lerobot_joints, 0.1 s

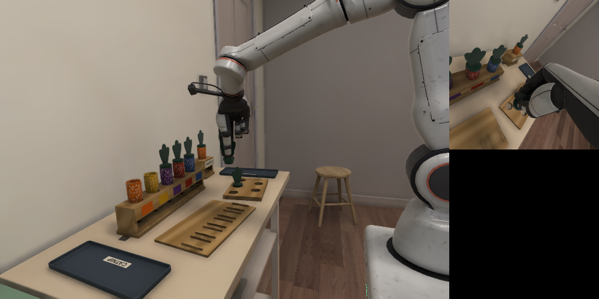R joints 3 3 107 -57 66 60, 596 -139 933, -1 -1 -100, 46 -89 1, 0, tips 21 58 176, 34 76 178, 9 76 177, -14 58 81, -31 58 74. Torso joints 356. Base. Camera 227 621 1103, 44 -88 -19, -90 -44 -4
{"j1.pos": 3.4, "j2.pos": 3.3, "j3.pos": 106.8, "j4.pos": -57.3, "j5.pos": 65.9, "j6.pos": 59.8, "grip.pos": 0, "thumb_x.pos": 21.4, "thumb_y.pos": 57.7, "thumb_z.pos": 176.0, "index_x.pos": 33.7, "index_y.pos": 75.9, "index_z.pos": 177.8, "middle_x.pos": 9.4, "middle_y.pos": 76.1, "middle_z.pos": 177.1, "ring_x.pos": -14.1, "ring_y.pos": 58.2, "ring_z.pos": 80.9, "little_x.pos": -30.7, "little_y.pos": 58.4, "little_z.pos": 73.5, "t1.pos": 356.4, "forward.pos": 0.0, "left.pos": 0.0, "turn_left.pos": 0.0}

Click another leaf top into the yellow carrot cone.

{"j1.pos": 1.5, "j2.pos": 3.5, "j3.pos": 103.8, "j4.pos": -53.2, "j5.pos": 62.9, "j6.pos": 51.8, "grip.pos": 0, "thumb_x.pos": 24.2, "thumb_y.pos": 83.3, "thumb_z.pos": 166.1, "index_x.pos": 30.8, "index_y.pos": 64.3, "index_z.pos": 172.9, "middle_x.pos": 8.1, "middle_y.pos": 64.2, "middle_z.pos": 171.3, "ring_x.pos": -14.1, "ring_y.pos": 60.2, "ring_z.pos": 79.9, "little_x.pos": -30.7, "little_y.pos": 59.4, "little_z.pos": 72.5, "t1.pos": 356.4, "forward.pos": 0.0, "left.pos": 0.0, "turn_left.pos": 0.0}
